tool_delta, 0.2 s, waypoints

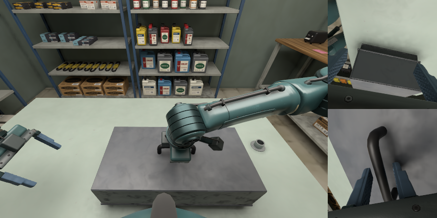R 38 379 265, -1 92 40, -1 40 -92, 34. L -358 394 218, 57 82 0, 1 0 100, 108. Base. Head 0 40. Camera 544, 0 64 77, 100 0 0

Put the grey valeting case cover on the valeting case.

R500500485501500500504 L500500500500500500500 B500500500 E500500
